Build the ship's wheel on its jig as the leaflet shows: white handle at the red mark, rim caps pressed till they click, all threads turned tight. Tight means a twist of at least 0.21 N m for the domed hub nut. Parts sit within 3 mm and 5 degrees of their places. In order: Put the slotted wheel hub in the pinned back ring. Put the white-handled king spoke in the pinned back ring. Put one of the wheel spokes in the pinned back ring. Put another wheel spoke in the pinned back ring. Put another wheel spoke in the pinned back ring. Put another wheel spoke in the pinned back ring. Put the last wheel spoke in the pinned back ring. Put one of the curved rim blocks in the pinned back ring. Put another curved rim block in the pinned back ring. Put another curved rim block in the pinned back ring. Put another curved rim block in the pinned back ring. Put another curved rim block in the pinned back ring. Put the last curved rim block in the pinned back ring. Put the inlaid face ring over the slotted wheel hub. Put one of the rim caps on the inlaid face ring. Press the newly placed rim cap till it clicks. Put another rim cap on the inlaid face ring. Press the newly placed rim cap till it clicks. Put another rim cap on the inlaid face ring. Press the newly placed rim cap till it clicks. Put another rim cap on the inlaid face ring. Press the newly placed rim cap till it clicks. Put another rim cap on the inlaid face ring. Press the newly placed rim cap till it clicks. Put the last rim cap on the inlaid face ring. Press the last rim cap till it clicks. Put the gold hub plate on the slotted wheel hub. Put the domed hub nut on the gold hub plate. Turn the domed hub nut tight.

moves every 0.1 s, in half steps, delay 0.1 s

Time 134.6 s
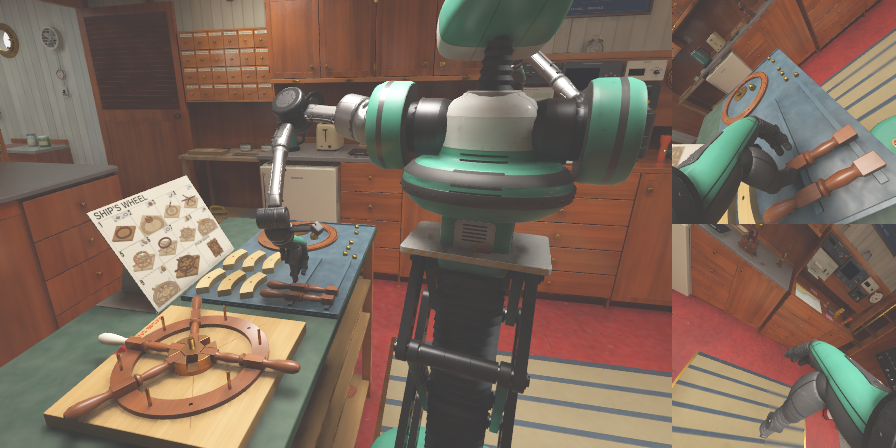C520 R636523593499600500542500591096t515488623i521606624m504606625r487607622l472604602e655521505 L473623495500600501476501403026t515474625i524433626m506433625r490460566l479460559e471519529

L501508498
L501516496
L501524498498500499500
L500528500
L500526500
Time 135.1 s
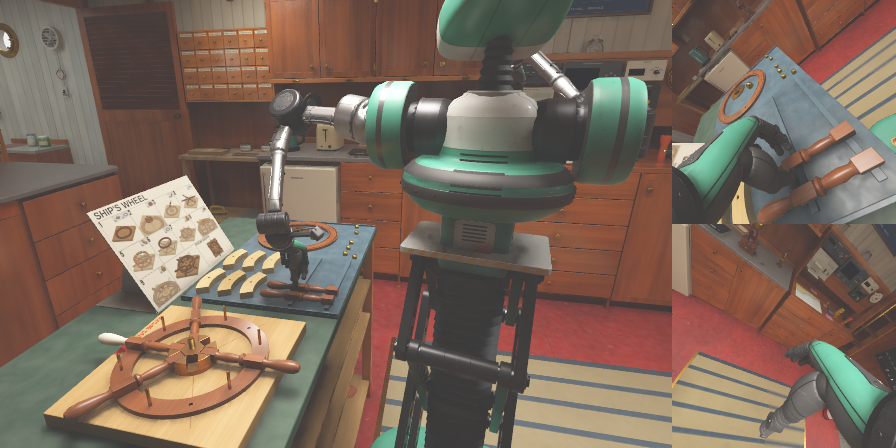C520 R636523593499600500542500591096t515488623i521606624m504606625r487607622l472604602e655521505 L473627494501600500476500403026t515474625i524433626m506433625r490460566l479460559e470521527

L501520498
L502514501
L502510501
L500504500
hold
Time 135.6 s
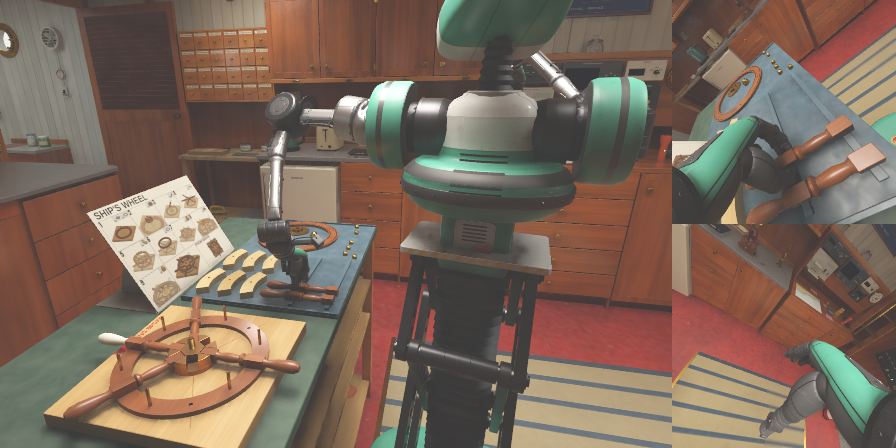C520 R636523593499600500542500591096t515488623i521606624m504606625r487607622l472604602e655521505 L473632494501600500476500403026t515474625i524433626m506433625r490460566l479460559e468523524

hold
Lt500496500i500503500m501502500
Lt500493500i500506500m501505500
hold
Lt500494500i500506500m500505500
Lt500497499i500502499m500501500
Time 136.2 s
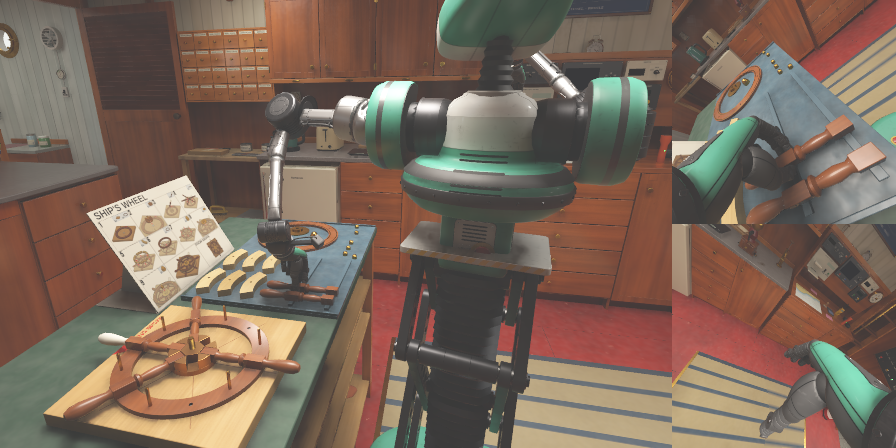C520 R636523593499600500542500591096t515488623i521606624m504606625r487607622l472604602e655521505 L473632494501600500476500403017t515469625i524437626m507437625r490460566l479460559e468523524

Lt501490497i499504498m499503498r500499499l500500499
Lt502483494i499507497m499506497r500500497l500500497
Lt502480493i498510497m499509496
Lr500500497
Lr500500497l501499498
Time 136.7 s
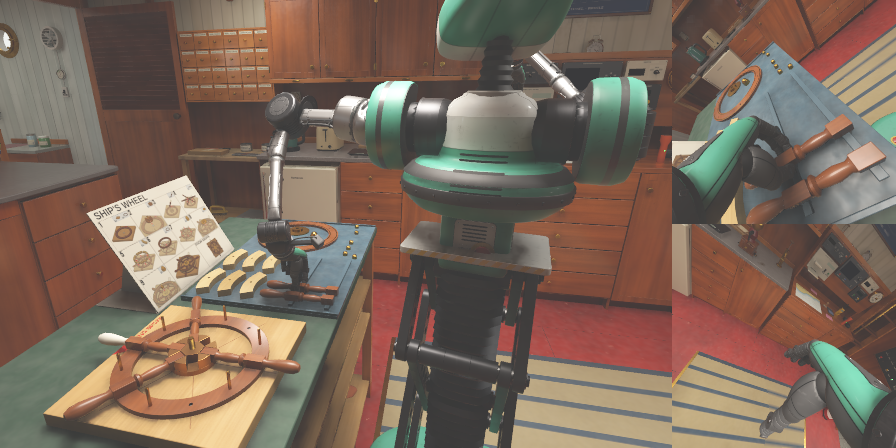C520 R636523593499600500542500591096t515488623i521606624m504606625r487607622l472604602e655521505 L473632494501600500476500403015t515467624i524438625m506437625r490460563l479460557e468523524

Lr500500497l501499498
Lr500500497l501499498
Lr500500497l500500498
hold
Lr500499498l500500498
L500494500
L500470500
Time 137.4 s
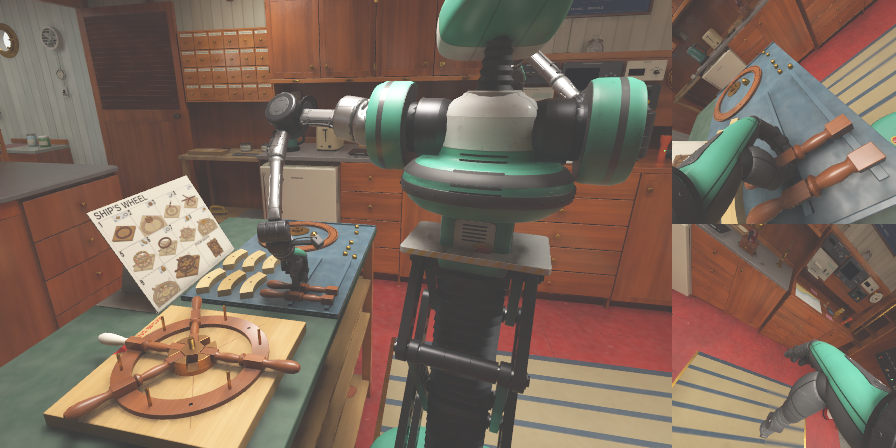C520 R636523593499600500542500591096t515488623i521606624m504606625r487607622l472604602e655521505 L473632494501600500476500403014t515467624i523438626m506437625r490460558l479459553e468523524

L498442495500498500500r499499499l500499499e526486534
L492422477500488500500
L484418453500476500500
L473438421502460501500r500499499l500500499
L465466392502446501500
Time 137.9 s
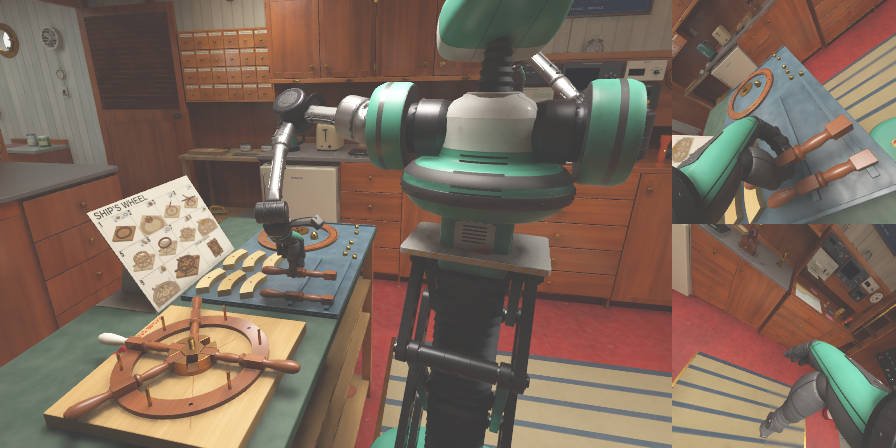C520 R636523593499600500542500591096t515488623i521606624m504606625r487607622l472604602e655521505 L471617489500600500484500401014t515467624i523438626m506437625r490459557l478458552e472520529

L459484379500436500500
L459492379501432498500
L462494387502430501500
L466494395499428502500
L466492399499428502500
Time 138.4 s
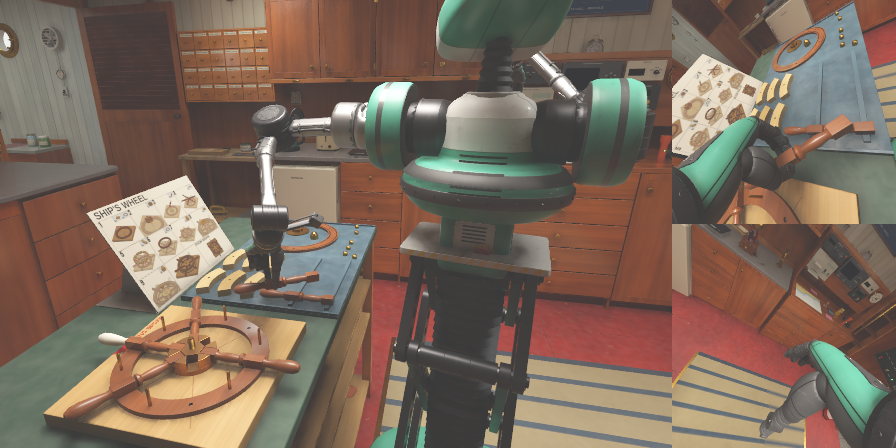C520 R636523593499600500542500591096t515488623i521606624m504606625r487607622l472604602e655521505 L461612460501600502540501408014t515467624i523438626m506437625r490458556l478459551e460530508

L466492399499430502500
L464494398499430502500
L463494398499428502500t501483494r500499499
L463494396499428502500
L462492393499428502500
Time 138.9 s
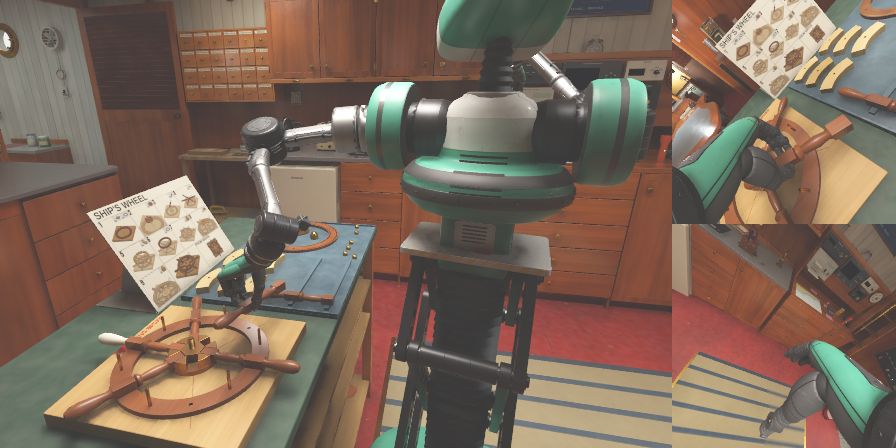C520 R636523593499600500542500591096t515488623i521606624m504606625r487607622l472604602e655521505 L451610433499600502588502452014t515467624i523438626m506437625r490458556l478459551e457535491

L460492388499430502500
L459492383499432502500
L459494383497440501500
L462498389497450501500
L468514406497466501500
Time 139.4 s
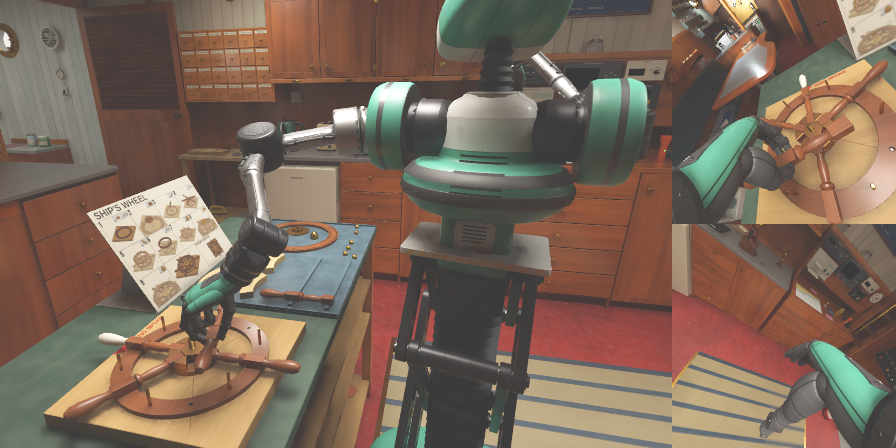C520 R636523593499600500542500591096t515488623i521606624m504606625r487607622l472604602e655521505 L441609403498600502599502511014t514467624i523438625m506437625r490457555l478459551e457536478

L474534428497480501500
L485548460
L492548486
L496532499
hold
